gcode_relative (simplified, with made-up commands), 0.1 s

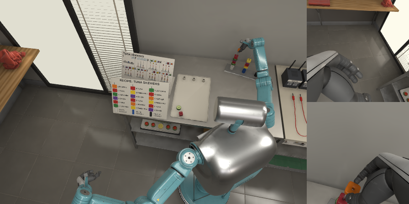R 618 -585 245, 28 22 -93, 61 -79 -1, 14, tips 15 26 124, 15 66 125, 7 44 66. L 219 684 340, 37 -64 -67, -52 -74 42, 36, tips 15 -21 125, 21 -72 126, 4 -72 125. Base. Camera -176 470 1433, 49 -19 -85, -45 -89 -6

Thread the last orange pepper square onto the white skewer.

T1 G91 G1 X0.8 Y0.7 Z-3.8 A-0.1 B-0.2 C0.0 S0.3
